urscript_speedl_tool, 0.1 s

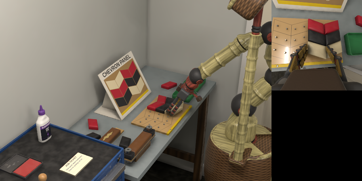R 207 1217 1993, -36 87 34, 48 -14 87, 73. Camera 1268, 0 49 87, 100 0 0

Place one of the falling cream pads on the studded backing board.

speedl(in_tool([0.000, 0.000, 0.000, 0.00, 0.00, 0.00]), a=5)
rq_move(136)
